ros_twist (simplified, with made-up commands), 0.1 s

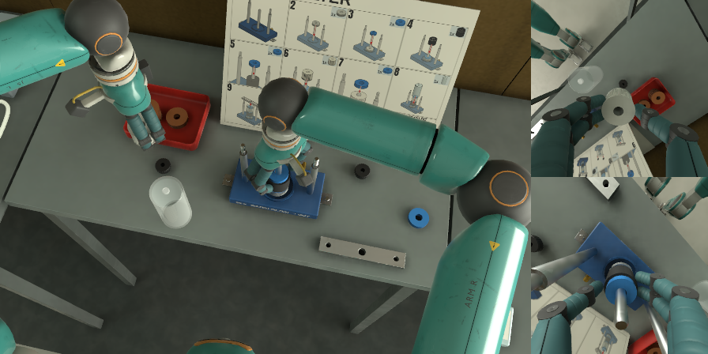R 494 -41 75, 1 0 -100, -65 76 0, 44, tips 0 -31 146, 12 30 147, -12 30 147. L 495 184 200, 0 0 -100, 76 65 0, 36, tips 0 27 145, 12 -27 146, -12 -26 146. Base. Camera 116 -65 905, 40 5 -91, 13 -99 0

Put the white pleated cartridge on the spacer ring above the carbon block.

right_twist: {linear: {x: 0.001, y: -0.001, z: 0.004}, angular: {x: 0.00, y: 0.00, z: 0.00}}
right_gripper: {position: 0.048}
right_thumb: {thumb_x: 0.000, thumb_y: 0.000, thumb_z: 0.000}
right_index: {index_x: 0.000, index_y: 0.000, index_z: 0.000}
right_middle: {middle_x: 0.000, middle_y: 0.013, middle_z: 0.000}
left_twist: {linear: {x: 0.000, y: 0.000, z: 0.000}, angular: {x: 0.00, y: 0.00, z: 0.00}}
left_gripper: {position: 0.022}
left_thumb: {thumb_x: 0.000, thumb_y: 0.000, thumb_z: 0.000}
left_index: {index_x: 0.000, index_y: 0.000, index_z: 0.000}
left_middle: {middle_x: 0.000, middle_y: 0.000, middle_z: 0.000}
cmd_vel: {linear: {x: 0.000, y: 0.000}, angular: {z: 0.00}}
